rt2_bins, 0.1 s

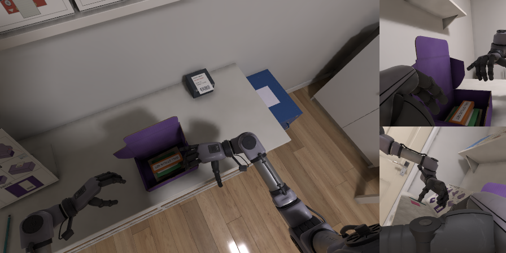R 350 -110 936, 0 59 -81, 30 77 56, 85, tips 102 -20 75, 24 80 125, 5 80 125, -14 81 122, -42 113 95. L 390 181 950, -18 -68 -71, -61 65 -46, 67, tips 15 0 124, 24 -85 125, 5 -79 125, -14 -79 122, -36 -85 109. Base. Camera 215 -26 1662, 38 -18 -91, -42 -91 0

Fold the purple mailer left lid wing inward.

0 131 140 127 129 128 129 50 131 129 125 128 128 128 128 128 128 128 128 128 128 128 128 134 129 129 125 141 134 105 128 125 128 128 131 128 128 128 128 128 128 128 128 129 128 128 128 128
